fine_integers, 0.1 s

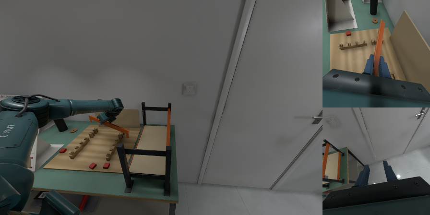R 406 -326 449, 75 14 -65, 21 -98 2, 40. L 497 602 179, 2 71 -70, 100 -8 -5, 15. Base. Head 23 27. Camera 114 36 573, 82 35 -45, 39 -92 0
40624,-32644,44874,-27763,-3062,-12850,3978,49663,60165,17864,-18369,-16588,-7163,1508,0,0,0,4018,4696

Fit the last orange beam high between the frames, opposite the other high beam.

40591,-32647,44893,-27758,-3062,-12859,3978,51048,57469,20084,-19998,-15210,-7886,5,-5,11,0,4009,4694
